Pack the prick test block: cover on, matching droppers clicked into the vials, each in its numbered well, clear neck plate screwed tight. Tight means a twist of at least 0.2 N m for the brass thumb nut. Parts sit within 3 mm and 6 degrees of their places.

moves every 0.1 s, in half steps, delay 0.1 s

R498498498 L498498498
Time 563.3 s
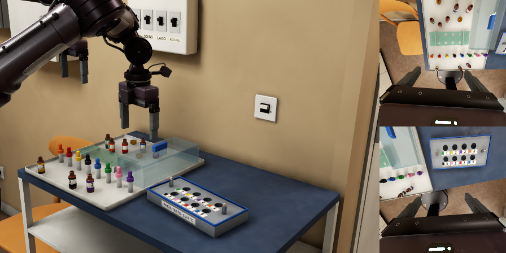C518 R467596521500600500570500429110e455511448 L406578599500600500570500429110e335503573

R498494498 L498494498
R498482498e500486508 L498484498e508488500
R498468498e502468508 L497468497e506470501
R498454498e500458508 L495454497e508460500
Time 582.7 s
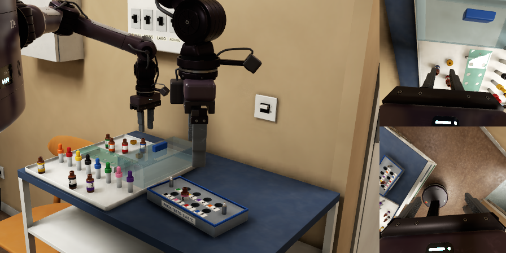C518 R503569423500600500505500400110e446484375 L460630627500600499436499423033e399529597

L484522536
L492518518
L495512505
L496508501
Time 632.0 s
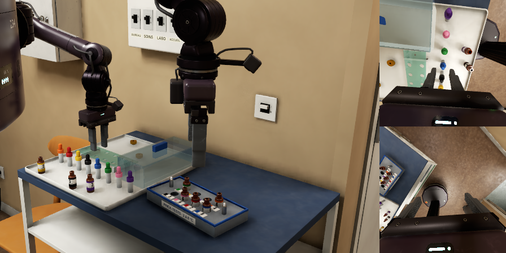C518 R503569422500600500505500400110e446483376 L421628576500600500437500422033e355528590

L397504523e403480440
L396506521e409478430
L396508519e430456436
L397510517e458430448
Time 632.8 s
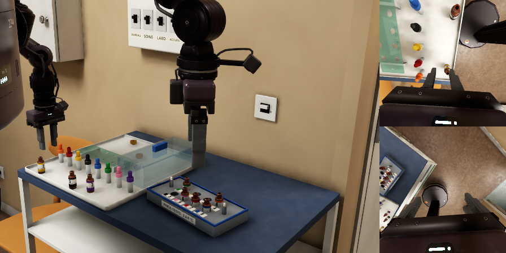C518 R503570422500600500505500400110e446483376 L382632583500600500437500423033e334506569

L474510504e516480509
L485510499e512490510
L491506498e515492511
L496504499e515492511
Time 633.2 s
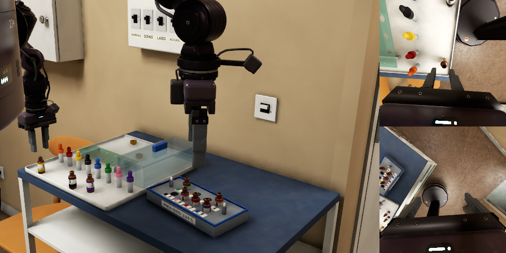C518 R503569422500600500505500400110e446483376 L378634584500600500437500422033e337503571

Le510496508
hold
hold
hold
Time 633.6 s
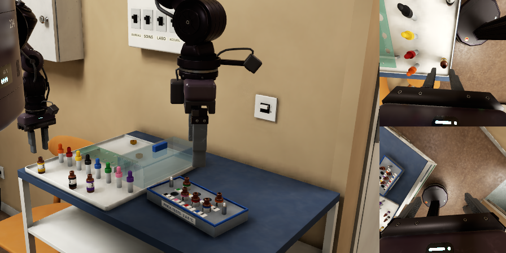C518 R503569422500600500505500400110e446483376 L378635584500600500437500422033e338502572

L499512496e516502517
L501526494e532504532
L500534492e539508538
L502536491e541514538
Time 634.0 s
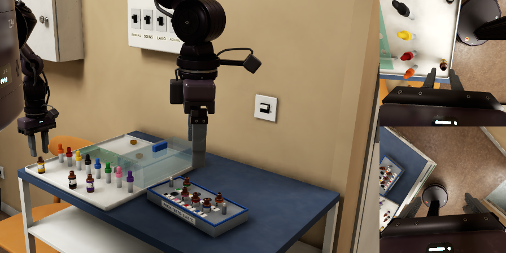C518 R503569422500600500505500400110e446483376 L378640583500600500437500422033e344503578

L501536494e532520532
L497530495
L497520497
L498512498
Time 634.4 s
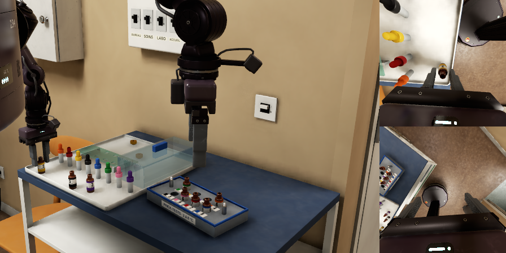C518 R503569423500600500505500400110e446483376 L378647583500600500437500422033e349507583

L498506498
hold
hold
L498498498500500500467
hold
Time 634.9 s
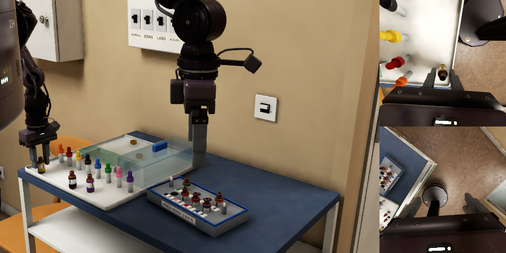C518 R503569422500600500505500400110e446483376 L378648583500600500437500422033e349508583

hold
hold
hold
hold
hold
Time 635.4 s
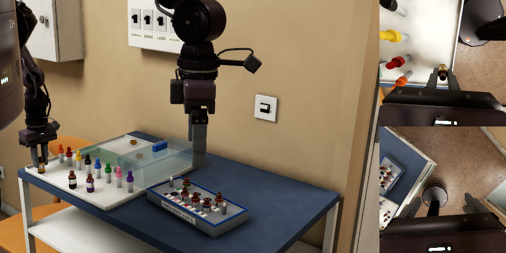C518 R503569422500600500505500400110e446483376 L378648583500600500437500422022e349508583

hold
L500498498
L500496498
L502480498
L509460496
L531440491
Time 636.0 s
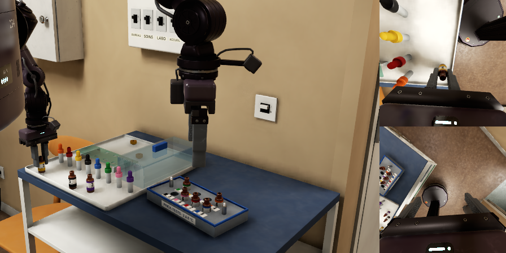C518 R503569423500600500505500400110e446483376 L379645583500600500437500422022e348505581

L555430490
L575436487e499490496
L589446484e511510512
L597456485500502500500e527524529
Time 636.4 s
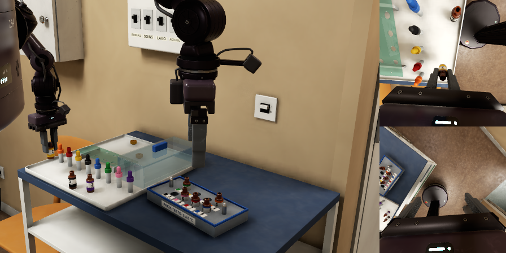C518 R503569422500600500505500400110e446483376 L393631581500600500437500422022e348502580

L600466482e544536541
L602472479e556544547
L602476477e566550547
L603480475e578554546
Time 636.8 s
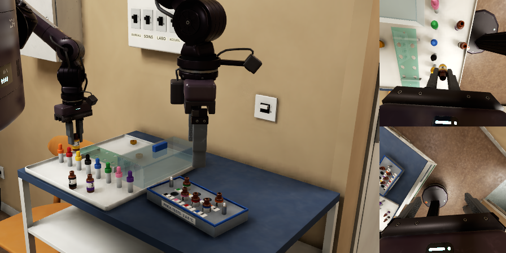C518 R503569423500600500505500400110e446483376 L415624577500600500436500423022e359510589

L602484471e589556542
L601486467e596558534
L601490465
L600492463
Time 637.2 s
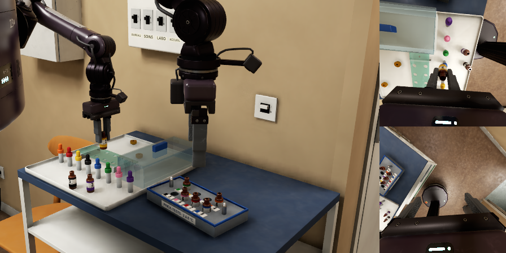C518 R503570422500600500505500400110e446483376 L438621571500600500436500423022e379523597

L600494459
L596498454
L596500452
L593504450
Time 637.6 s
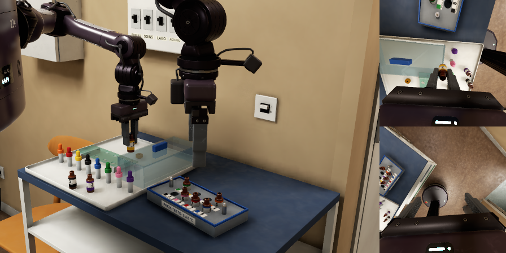C518 R503569423500600500505500400110e446483376 L461620562500600500436499423022e402534596

L593506447e606524468
L590510445e610502459
L590512443e606492452
L587518442e604486442
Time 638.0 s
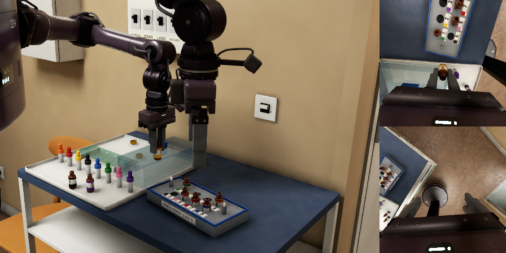C518 R503570422500600500505500400110e445483376 L482622551499600500436499423022e425536588

L586522444e596482435
L577526450502502498500e580498435
L566532455e566512436
L544534468
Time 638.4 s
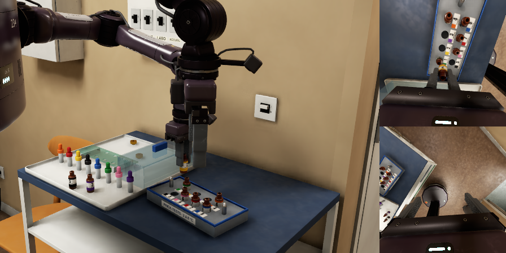C518 R503570422500600500505500400110e445483376 L501628540500600500436500424022e443535574

L524528480
L510522492
L503516495
L500512498
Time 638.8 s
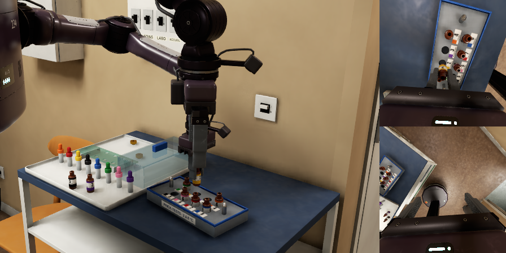C518 R503569422500600500505500400110e445483376 L507635536500600500435500424022e447538570

L498506498
L498502498
hold
hold
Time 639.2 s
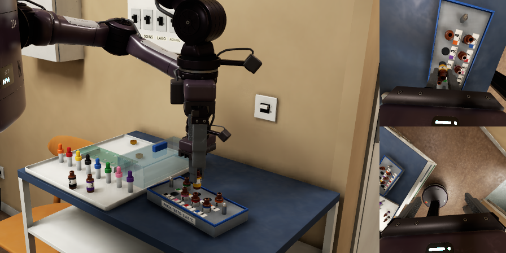C518 R503569422500600500505500400110e445483376 L507636536500600500435500424022e447539569

hold
L496510501
L497524503
L497528503
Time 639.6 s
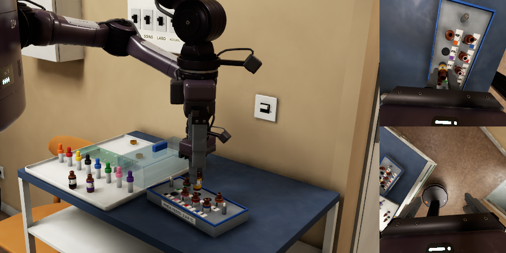C518 R503569422500600500505500400110e445483376 L507639536500600500435500424022e447540569

L496524501
L496522499
L496522499
L498516500
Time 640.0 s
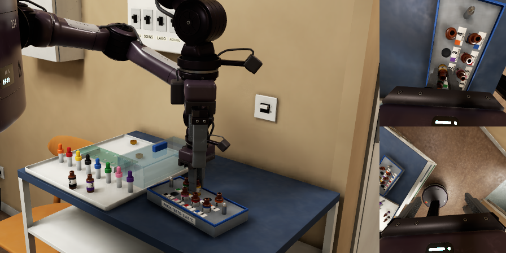C518 R503570422500600500505500400110e445483376 L506644536500600500435500424022e447543568

L498510500500500500500
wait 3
L498500500500500500511
hold
hold
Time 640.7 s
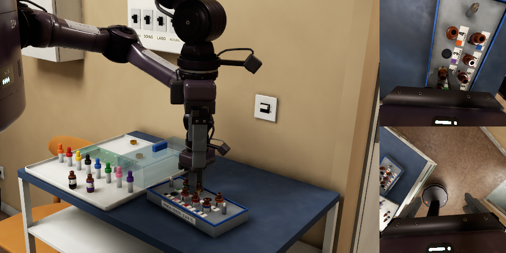C518 R503569422500600500505500400110e445483376 L507646536500600500435500424022e447543567

hold
hold
L498498498
hold
hold
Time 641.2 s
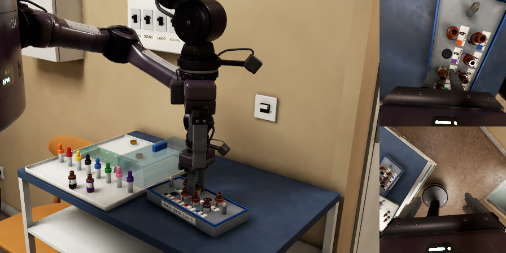C518 R503570422500600500505500400110e445483376 L507646536500600500435500424033e447544567

hold
L498480500
L496460501
L490446500500498500500
L478444503500496502500
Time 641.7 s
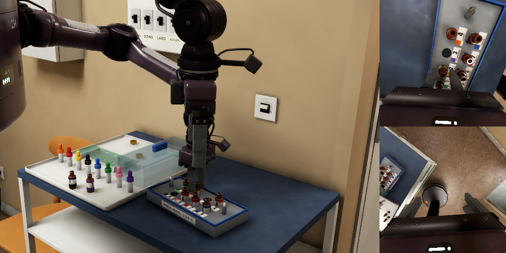C518 R503570422500600500505500400110e445483376 L506641536500600500436500424033e446540570

L451450509501494504500e482472529
L423458513501492504500e461476546
L403470517503490503500e452478550
L396480521503490505500e451476546
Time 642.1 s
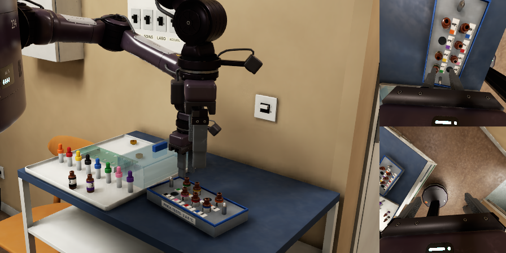C518 R503569422500600500505500400110e445483376 L491630539498600501441500420033e437535580

L394486520501490506500e448482542
L395490517501490506500
L395492517503490505500
L394496520503492505500
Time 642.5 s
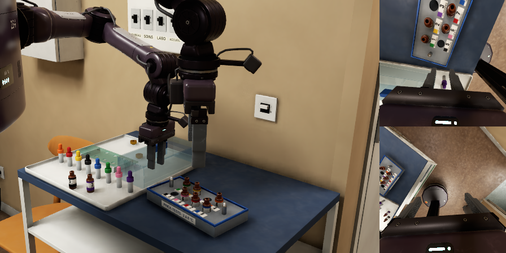C518 R503569422500600500505500400110e445483376 L468627543494600503447499415033e423532589

L394500520501492504500
L396504519501490504500
L396506519503490505500
L397510517503492505500
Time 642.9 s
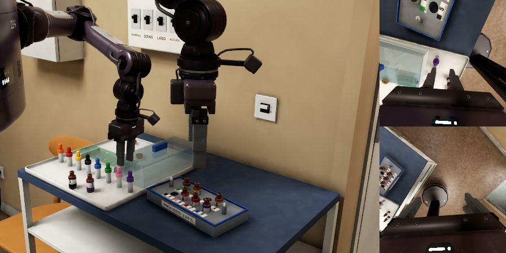C518 R503569422500600500505500400110e445483376 L448628547492600504452499412033e406532596

L407514515503492503500
L423516513503492503500
L443516509503494503500
L462514506500496502500
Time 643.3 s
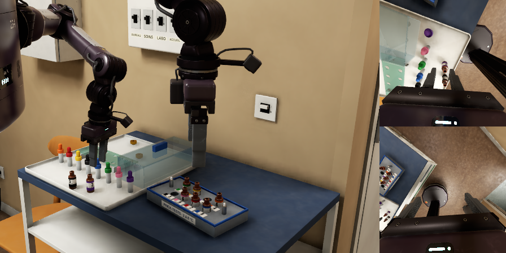C518 R503569422500600500505500400110e446483376 L429631550488599505458500409033e394531598

L478512503500496502500
L486510501
L492508500
L496504499500498500500
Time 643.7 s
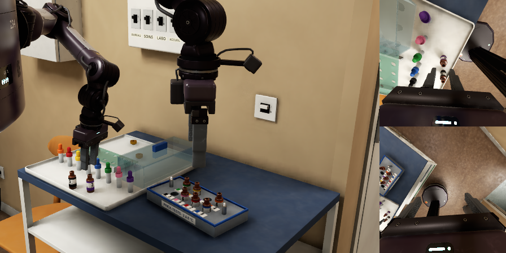C518 R503570422500600500505500400110e446483376 L425634551487599505460500408033e392531598

hold
L498500498
hold
hold
hold
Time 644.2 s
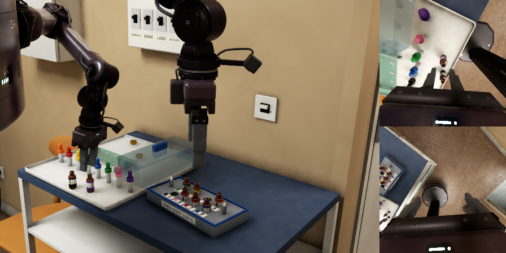C518 R503569422500600500505500400110e446483376 L425635551487599505461500408033e392531598

hold
L499512496
L503526495
L503534495
L503536495
